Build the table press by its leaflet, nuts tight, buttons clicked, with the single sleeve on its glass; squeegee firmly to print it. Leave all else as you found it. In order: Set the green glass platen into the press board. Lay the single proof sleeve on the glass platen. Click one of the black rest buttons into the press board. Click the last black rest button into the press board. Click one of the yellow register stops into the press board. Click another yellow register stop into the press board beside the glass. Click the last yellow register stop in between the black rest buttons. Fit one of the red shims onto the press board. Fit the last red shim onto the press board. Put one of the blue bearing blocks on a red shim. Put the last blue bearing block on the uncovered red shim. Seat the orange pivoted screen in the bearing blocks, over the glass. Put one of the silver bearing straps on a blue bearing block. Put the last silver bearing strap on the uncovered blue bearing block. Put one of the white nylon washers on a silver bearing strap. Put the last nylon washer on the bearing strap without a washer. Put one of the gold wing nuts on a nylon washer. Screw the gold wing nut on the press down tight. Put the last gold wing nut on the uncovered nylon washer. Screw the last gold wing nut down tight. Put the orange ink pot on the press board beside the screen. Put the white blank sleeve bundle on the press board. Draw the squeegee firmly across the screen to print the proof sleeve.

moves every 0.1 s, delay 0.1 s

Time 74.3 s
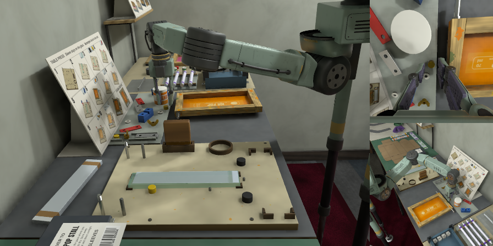C525 R474603526500600500600500492030e508540442

R500506500
R500503499
hold
R500501500
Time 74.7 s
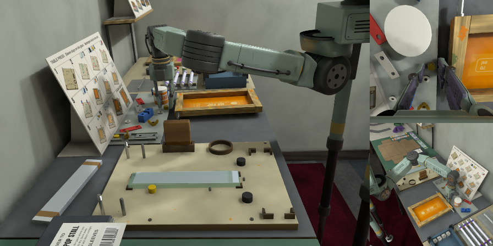C525 R474605526500600500600500491030e507541442

R500500501500500500479
hold
hold
hold
hold
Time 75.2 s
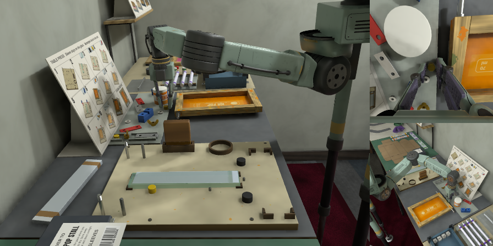C525 R474605526500600500600500491019e507542442

hold
hold
hold
R500498499
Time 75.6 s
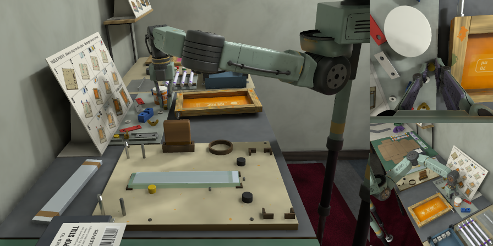C525 R474605526500600500600500491016e507542442

R500485497
R501471492
R505470476
R509476459
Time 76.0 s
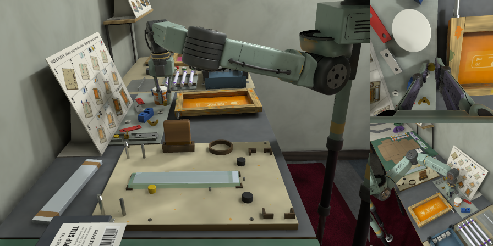C525 R474599524500600500600500491016e509539441

R510481450
R511484448
R511485449
R510485448
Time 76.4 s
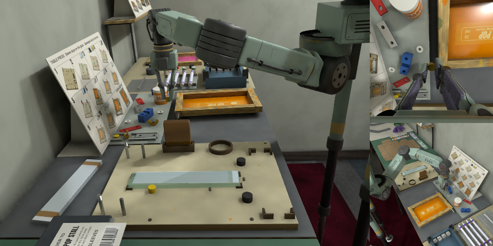C525 R479590505499600500600501491016e518534423

R510485448
R511485447
R511485448
R511485447
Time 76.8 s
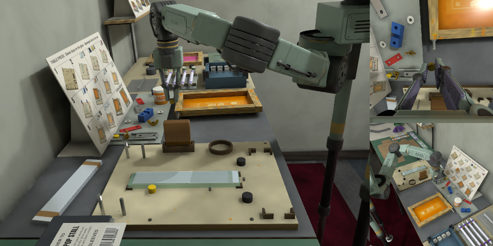C525 R484583483499600500600501491016e531533407

R511485448
R511485447500499499500
R511486448
R511488448
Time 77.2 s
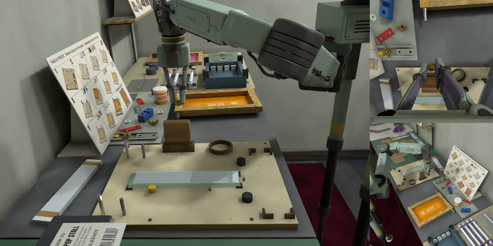C525 R489577461500600500600500492016e547534394

R511493447
R510500446e536509481
R510509448e541500485
R510517450e540502487
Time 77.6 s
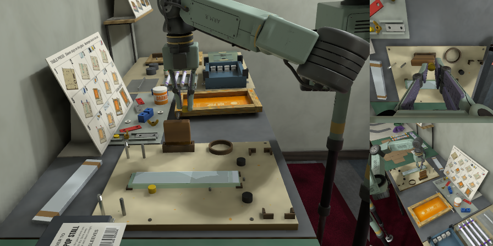C525 R495574439500600501600500492016e563538385

R510522452
R509526453e534510490
R510528453e534505493
R510526455e530509494
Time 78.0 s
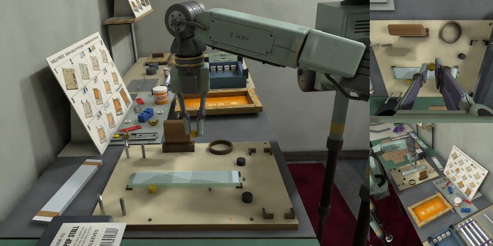C525 R499581420500600501600500492016e579541380

R509527455
R508525459
R506518470
R504512480
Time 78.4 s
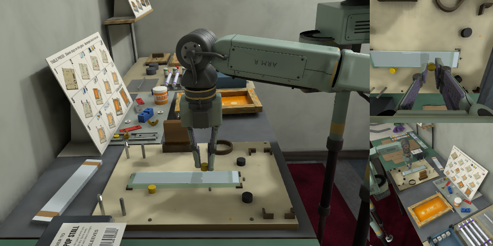C525 R504594399500600501600500492016e590547377

R502509491
R501508497
R500506500
R500504501
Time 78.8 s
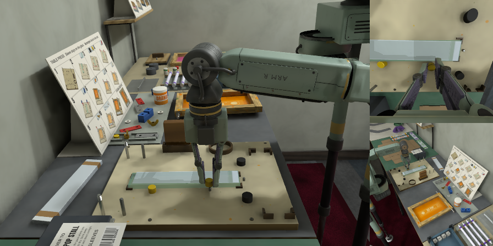C525 R505599393500600500600500492016e593550377

hold
R500501500
hold
hold
hold
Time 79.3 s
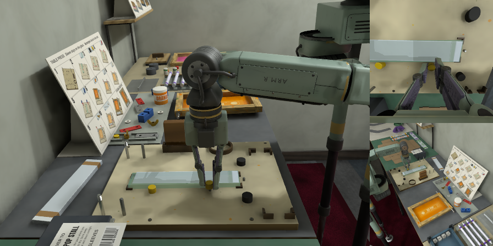C525 R505600393500600500600500492016e593550377

R500501500
hold
R500502500
R500502500500500500510
R500501500500500500507
